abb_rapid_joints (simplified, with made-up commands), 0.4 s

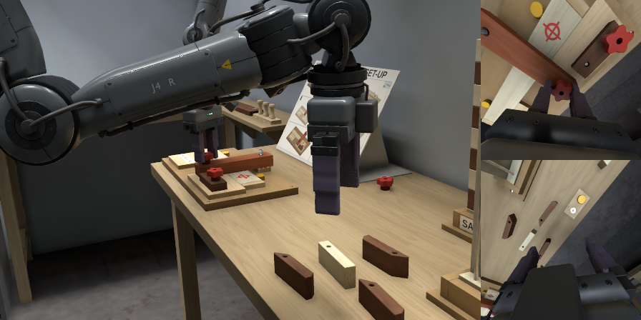R joints 12 -4 -27 97 6 -110 22, 452 -49 999, 0 0 -100, 0 -100 0, 94. L joints -31 93 -72 118 15 -24 -112, -16 464 881, 1 0 -100, -29 -96 0, 36. Torso joints 756. Base. Camera 610 -675 1222, -41 87 -27, 91 41 -6
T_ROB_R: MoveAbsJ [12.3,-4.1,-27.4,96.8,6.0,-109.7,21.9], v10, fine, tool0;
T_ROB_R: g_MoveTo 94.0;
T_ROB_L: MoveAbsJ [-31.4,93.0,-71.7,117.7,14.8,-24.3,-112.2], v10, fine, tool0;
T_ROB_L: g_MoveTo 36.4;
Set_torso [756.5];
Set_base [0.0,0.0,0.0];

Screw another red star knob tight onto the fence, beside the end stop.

T_ROB_L: MoveAbsJ [-31.4,93.1,-71.4,117.7,14.0,-24.4,-120.0], v10, fine, tool0;
T_ROB_L: g_MoveTo 0.4;
Set_base [0.0,0.2,0.0];
